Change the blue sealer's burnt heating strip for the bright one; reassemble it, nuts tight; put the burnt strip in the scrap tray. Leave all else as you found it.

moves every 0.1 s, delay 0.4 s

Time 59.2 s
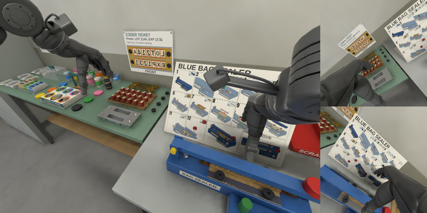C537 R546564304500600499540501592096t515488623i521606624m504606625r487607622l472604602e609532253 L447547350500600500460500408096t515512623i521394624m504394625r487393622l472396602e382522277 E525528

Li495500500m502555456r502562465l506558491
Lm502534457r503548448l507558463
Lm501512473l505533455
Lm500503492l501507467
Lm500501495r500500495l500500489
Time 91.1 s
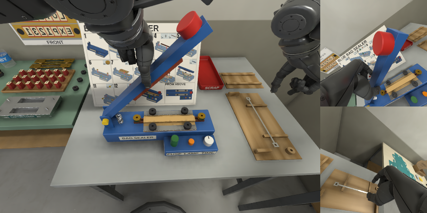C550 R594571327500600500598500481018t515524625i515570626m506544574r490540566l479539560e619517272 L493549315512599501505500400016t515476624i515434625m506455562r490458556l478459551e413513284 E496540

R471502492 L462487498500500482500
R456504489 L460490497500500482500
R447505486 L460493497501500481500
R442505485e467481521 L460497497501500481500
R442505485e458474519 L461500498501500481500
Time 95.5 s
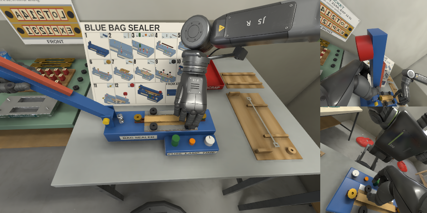C550 R525585309500600500480500402018t515524625i515570626m506544574r490540566l479539560e585512296 L428551311598517506506500400016t515476624i515434626m506455562r490457555l478459551e366551208 E496540

R501498499500554501500e535503469
R500498499500554501500
R500498499500550501500
R500498498500533501500
R500498499500513501500
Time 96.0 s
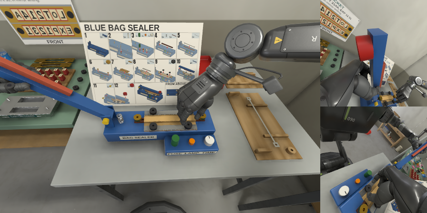C550 R525585309501600500408501462018t515524625i515570626m506544574r490540566l479539560e608516284 L428551311598517506506500400016t515476624i515434626m506455562r490457555l478459551e366550208 E496540

hold
hold
R501500499500500500500
L501498499
R501499499
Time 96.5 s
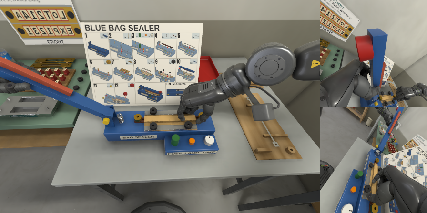C550 R525585309500600500402500519018t515524625i515570626m506544574r490540566l479539560e613508273 L428551311598517506506500400016t515476624i515434626m506455562r490457555l478459551e366551208 E496540

hold
hold
R500505499e501505504
R500511499e501509507
R500513498e500508507
R500511498500500499500e498504506
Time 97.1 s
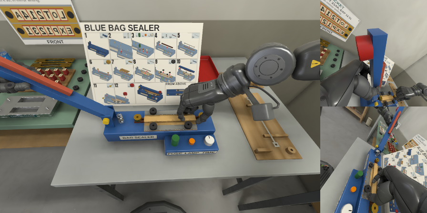C550 R525585309500600500402500519018t515524625i515570626m506544574r490540566l479539560e613508272 L428551311598517506506500400016t515476624i515434626m506455562r490457555l478459551e366551208 E496540

R500507499e498501504
hold
hold
hold
Rt500507500i500494500
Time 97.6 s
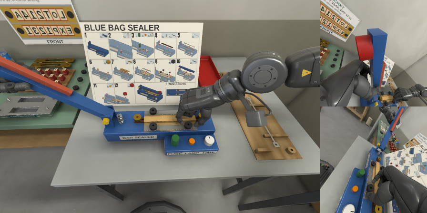C550 R525590309500600500402500519018t515524625i515570626m506544574r490540566l479539560e613510275 L428551311598517506506500400016t515476624i515434626m506455562r490457555l478459551e366551208 E496540

hold
Rt500507500i500494500
R501499499500497500500t500502499i500497499
R501499499500481500500t501506498i501493498m500500499r500500499l500500499
R501500500500464500500t501511497i502489497m500500497r500500497l501500497
R502500500500452500500t501512497i502489497
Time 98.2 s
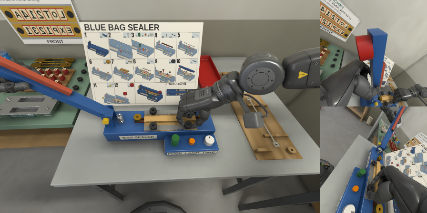C550 R525590309501600500402501519010t515529625i515565626m506544574r490540566l479539560e612510275 L428551311598517506506500400016t515476624i515434626m506455562r490457555l478459551e366551208 E496540

R502500500500444500500t500512497i502488497m500500497r500500497l501501497
R501500499500440500500t499511497m500500497r500500497l501500497e469517536
R501500499500438500500m500500497r500500497
R501500499500437500500i501488496m500500497r500500497l500500498e453506533
R501500500500437499500
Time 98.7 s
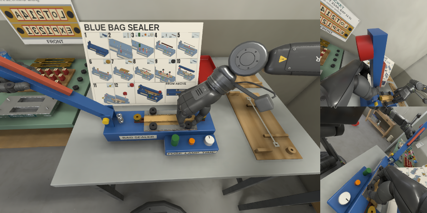C550 R524590309501600500406501466008t516531624i516564626m506544572r490540564l479539557e613522283 L428551311598517506506500400016t515476624i515434626m506455562r490457555l478459551e366551208 E496540

R500500499500437499500m500500497r500501497l500500498
R500501499500437499500e456499518
R500500499501438499500m500500497l500501498e457491512
R500500499501437499500e459473502
R500500499501437499500m500501498r499501499e460461494
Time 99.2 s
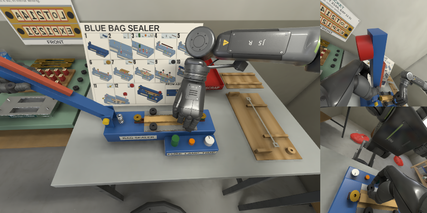C550 R525590309500600500501500400008t516530625i515563625m506544567r490540559l479540554e589528302 L428551311598517506506500400016t515476624i515434626m506455562r490457555l478459551e366551208 E496540

R501500499501438499500e467459488
R501500499501437499500m500501499l500501499e480469488
R501500499501437499500r500501499
R501500499500436500500e507490493
R501500499500438500500
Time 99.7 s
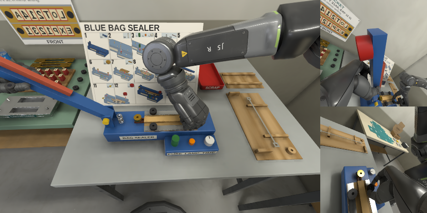C550 R525590309500600500585500448009t516530624i515564625m506545564r490541557l479541552e573519303 L428551311598517506506500400016t515476624i515434626m506455562r490457555l478459551e366551208 E496540

R501500498501438500500
R501501498501437500500e537498488
R501500498500437501500e551509486
R501500498500437501500
R501500498501438501500
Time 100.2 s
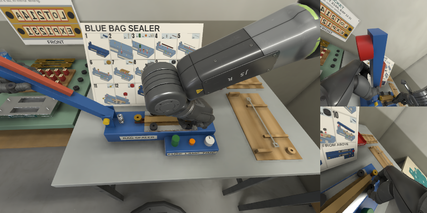C550 R525591309501600499578500563009t516530624i515564625m506545563r490542556l478542551e576510298 L428551311598517506506500400016t515476624i515434626m506455562r490457555l478459551e366551208 E496540

R501500498501442501500e560523470
R501500498501446500500
R501500498501453501500
R501500498501457501500e532517476
R501500498500461501500
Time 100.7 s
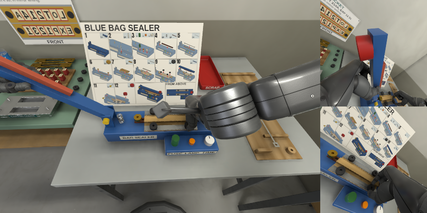C550 R524590309501600499490501600009t516531624i515564625m506545563r490542556l478542551e599516291 L428551311598517506506500400016t515476624i515434626m506455562r490457555l478459551e366551208 E496540

R501500499500473501500t498511497r500501499
R501500499500488501500
hold
hold
R501500499500500501500t500509497i502490497
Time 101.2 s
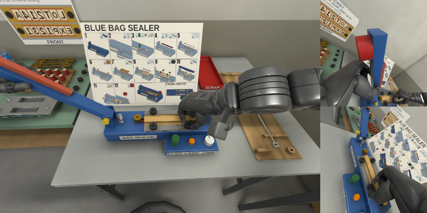C550 R524590309501600500422501562009t515531624i515564625m506545563r490542556l478542551e619526278 L428551311598517506506500400016t515476624i515434626m506455562r490457555l478459551e366551208 E496540

R501499499500502501500t500504499i501496499
R502499499500516500500t500499500i500501500
R501499499500532500500
R501499499500541500500t500498500i499501500
R500499500500545500500t501497500i500501500
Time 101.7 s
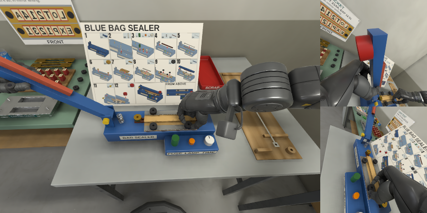C550 R524590309501600500420500560009t514531624i515564625m506545563r490543556l478542551e620526278 L428551311598517506506500400016t515476624i515434626m506455562r490457555l478459551e366551208 E496540

R500499500500549500500t501495500i500504500
R500500499500554500500t500496500e443477532
R501500499500559500500t500497500i500502500m500499502r500499502l500499501
R501499500501563500500t500498500m500499505r500498504l500499504e434482525
R501499500500563500500
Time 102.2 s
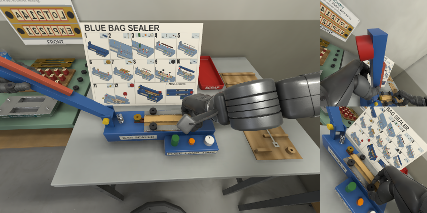C550 R524590309501600499480501598014t514527624i515568625m506545563r490543556l478542551e606519288 L428551311598517506506500400016t515476624i515434626m506455562r490457555l478459551e366551208 E496540

R501499499500563499500m500500504r500499504l501499503e449490512
R502500498499562499500t501500500m500499503r500500504l501499503e457487504
R501499499500563500500t501500500m500499504r500500504l501498503e465488500
R501499499500563501500m500499504r500500504l500499503
R501499500500562500500m500500502r500500502e490504504
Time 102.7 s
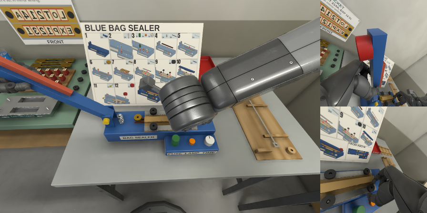C550 R525590309500600500570500571018t514524624i515570625m506544568r490541559l478540554e582512298 L428551311598517506506500400016t515476624i515434626m506455562r490457555l478459551e367551208 E496540

R502500500500561500500m500500502r500500502
R501499499500562500500m500501502l501500501
R501499498500563501500
R501499499500562501500
R502499499500561501500
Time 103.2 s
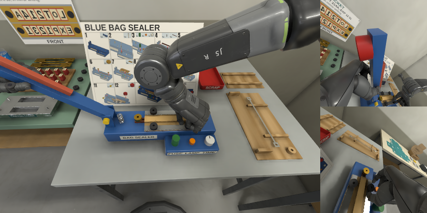C550 R525590309501600500591499458017t515524624i515570625m507543572r490541565l478539558e567510300 L428551311598517506506500400016t515476624i515434626m506455562r490457555l478459551e367551208 E496540

R502499499500562500500
R501499499500561500500e548510487
R501499499500562500500
R502499499501562501500e554510475
R501499498501563501500e554511470
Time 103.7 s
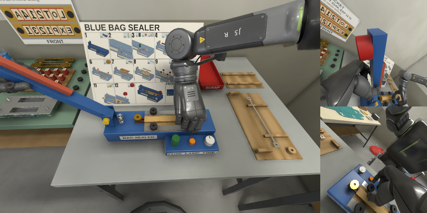C550 R525590309500600500512500401018t515524624i515570625m507544574r490541566l479539559e578514299 L428551311598517506506500400016t515476624i515434626m506455562r490457555l478459551e366551208 E496540

R501499498501563501500 Lt502485496
R500498498501560501500
R499498498501559501500
R500498498500546501500
R500497499500524501500
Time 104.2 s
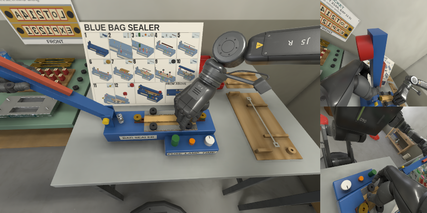C550 R525590309501600500415501447018t515524624i515570625m507544574r490541566l479539559e603518289 L428551311598517506506500400016t515476624i515434626m506455562r490457555l478459551e366551208 E496540

hold
R502500500
hold
R501499499t500504500i500495500
R500500499
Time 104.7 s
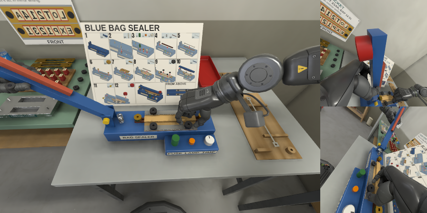C550 R524590309500600500402500519018t515524624i515570625m507544574r490541566l479539559e608504274 L428551311598517506506500400016t514476624i515434626m506455562r490457555l478459551e366551209 E496540

R500500499500501500500t500504500i500495500e501502501
Rt500504500i500495500e503504501
R501499499500490500500t500499500i500497500
R502500499500473500500t500504499i500496499
R502500500500460500500t501508498i501492497m500500497r500500497l500501498
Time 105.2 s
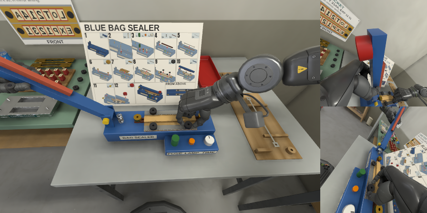C550 R524590309500600500402500519012t515527624i515565626m507544574r490541566l479539559e608504274 L428551311598517506506500400016t514476624i515434626m506455562r490457555l478459551e366551208 E496540

R502500500500451500500t501511497i502490496l501500497
R501500499500444500500t500508498i502489497m500500497r500500497l501500497
R501500499500438500500t500509498i502488497m500500497r500500497l501500497
R501499499500437500500m500500497
R501500499500437500500m500500497r500500497l500500498
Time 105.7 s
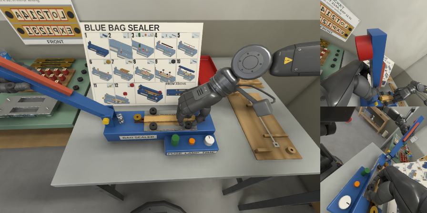C550 R524590309501600500405501469009t516530624i515564625m507544572r490541564l479539557e610519283 L428551311598517506506500400016t514476624i515434626m506455562r490457555l478459551e366551208 E496540

R501500499500437499500m500500497r500500497l500500498e453501526
R502500499500438499500e453493519
R501500499500438499500t499509498m500500497r499501497l500501498
R501500499501437499500e461493510
R501500500501436499500m500500497e464481502
